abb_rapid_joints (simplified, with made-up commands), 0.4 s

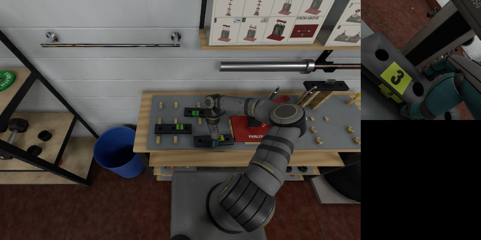R joints 44 79 58 95 -57 86 -144, 374 -9 31, 1 0 -100, -100 -5 -1, 47, tips 14 10 105, 17 68 105, 3 71 105. Torso joints 590. Base. Head 0 57. Camera 12 157 788, 54 0 -84, 0 -100 0
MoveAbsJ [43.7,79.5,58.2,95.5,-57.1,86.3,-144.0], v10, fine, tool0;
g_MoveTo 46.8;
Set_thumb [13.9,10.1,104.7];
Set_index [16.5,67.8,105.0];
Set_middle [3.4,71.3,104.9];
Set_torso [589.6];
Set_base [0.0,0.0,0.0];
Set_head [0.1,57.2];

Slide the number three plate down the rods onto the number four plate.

MoveAbsJ [45.4,76.5,60.8,97.6,-54.9,88.3,-143.3], v50, fine, tool0;
g_MoveTo 32.0;
Set_thumb [15.3,51.1,90.7];
Set_index [16.9,41.7,98.3];
Set_middle [3.6,52.7,101.0];
